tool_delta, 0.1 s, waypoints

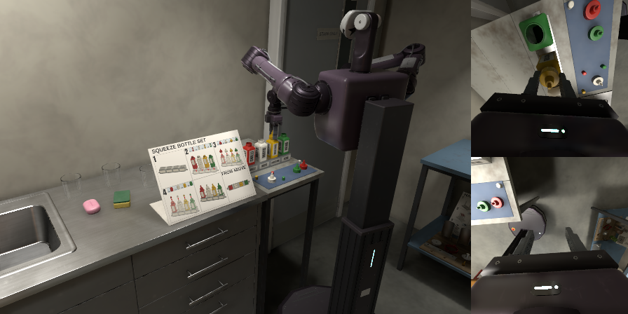R 550 544 1687, 0 100 0, 79 0 61, 64. L 202 593 1672, 0 100 0, 26 0 -97, 38. Base. Camera 751, 1 39 92, 100 -1 0

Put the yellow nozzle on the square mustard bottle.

R499500500500500501500 L500500500500500499510 B500500500
